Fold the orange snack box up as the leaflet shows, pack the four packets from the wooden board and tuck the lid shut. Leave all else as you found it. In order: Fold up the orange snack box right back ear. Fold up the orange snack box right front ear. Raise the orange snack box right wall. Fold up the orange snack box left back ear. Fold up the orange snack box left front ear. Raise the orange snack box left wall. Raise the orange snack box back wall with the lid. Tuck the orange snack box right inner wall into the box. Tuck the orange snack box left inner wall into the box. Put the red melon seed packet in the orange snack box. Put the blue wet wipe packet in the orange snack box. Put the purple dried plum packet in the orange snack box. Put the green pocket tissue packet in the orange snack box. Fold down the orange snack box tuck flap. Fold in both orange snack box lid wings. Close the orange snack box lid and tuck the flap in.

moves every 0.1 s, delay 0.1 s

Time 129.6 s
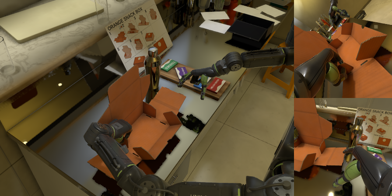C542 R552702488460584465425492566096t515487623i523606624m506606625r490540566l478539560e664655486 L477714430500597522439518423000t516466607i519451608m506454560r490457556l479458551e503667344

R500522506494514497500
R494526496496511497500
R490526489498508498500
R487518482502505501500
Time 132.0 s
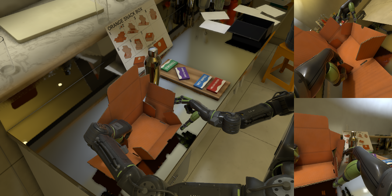C542 R534707456420559514474447581096t515487623i523599626m506606625r490540566l478539560e647700463 L477714430500597522439518423000t516466607i520451608m506454560r490457556l479458551e503667344

R491498503499499498500
R485495505498498497500
R482493507498497498500
R481494508499495498500e489490511
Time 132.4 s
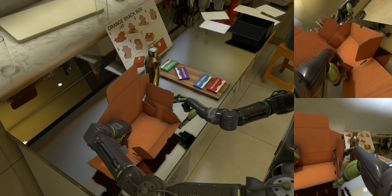C542 R531706457422561511472449581096t514487623i523597627m506606625r490540566l478539560e644699464 L477714430500597522439518423000t516466607i519451608m506454560r490457556l479458551e503667344

R481495507499494497500i501500499
R481495508500494496500t501502500i501501499
R480496508502493494500t502502501
R480497507503492493500i500499501
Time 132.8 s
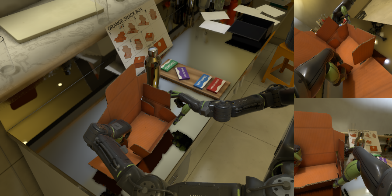C542 R524703460424565504462451578096t514487622i523597626m506606625r490540566l478539560e640695469 L477714430501597522440518422000t516466607i519451608m506454560r490457556l478458551e503667345

R483498504503489494500t502503501i500497501
R485499501503486495500
R487500498503484495500i501499500
R488502495503484493500t500506502i501496501m500494500
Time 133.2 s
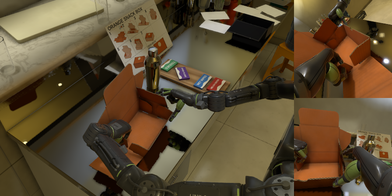C542 R518702461430571493443451566096t515488623i521599626m506606625r490540566l478539560e636686476 L477714430501598522440518422000t517466607i520451607m506455558r490457556l478458551e503667345

R489504492504486489500i502498500e489475516
R490506490505489486500t500504501i503501500m500494500e483473515
R492508491506491483500t501509502i502498500 L502524497
R492510489506493481500t501522503i503490502m500492501r500501498l501500498
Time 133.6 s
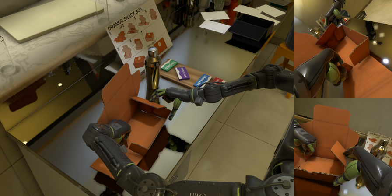C542 R516702460443581490428456554095t514491624i520602625m505601625r490540566l478539560e633678481 L477714430501598522440518422000t517466608i520451607m506455558r490457556l478458551e503667345

R491511488505494480500t501533502i502482503m501485501r500500497
R490512488504494480500t501529502i502484503m502486501r500500497l501500497
R489512489503494479500t503525501r500500497
R489512489502495478500t505521501i502489501m503486501r500500497l500500498
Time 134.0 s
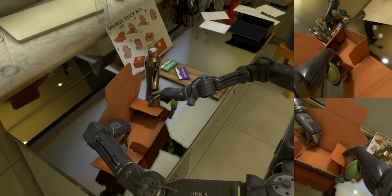C542 R515704459464593496417470546082t510502626i521595626m504601624r490540563l479539557e623670483 L477714431501598521439517422000t517467608i520452607m506454560r490457556l478458551e503666346

R492511492501497484500t506516501i501495500m502489502r500500497l500500498
Rt505512501i501499500m502492502r500500497l500500498
Rt505508501i501501500m502495502r500500497l500501498 L502524497
Rt504504501i502503500m502496502l500501498
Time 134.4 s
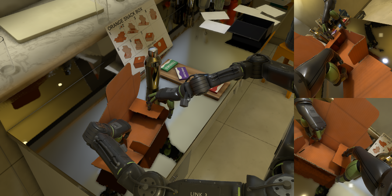C542 R514704458477597500413479544079t511501625i522591627m504600624r491540559l479540554e614665483 L477714431501598521439517422000t517467608i520452607m506454560r490457556l478458551e503666346

Rt504501501i502504500m502498502r500501498l500501498
Rr499502500
R496514497498498494500t503510501i500498500m503494502
R495514498499496494500t503521501i499492501m503489502
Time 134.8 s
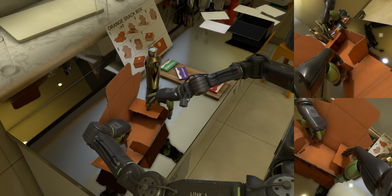C542 R514704457477597500412479543083t513499626i524595627m503599624r490541558l478541552e614665483 L477714431501598521439517422000t517467608i520452607m506454560r490457556l478458551e503666346

R495514499499495494500t503534499i499485501m502483502r500501499
R495515499498494494500t503536499i499486501l500501499
R494515499498494495500t502537497i499486500m502482501r500501498
R494516500498494495500t502535496i500488499
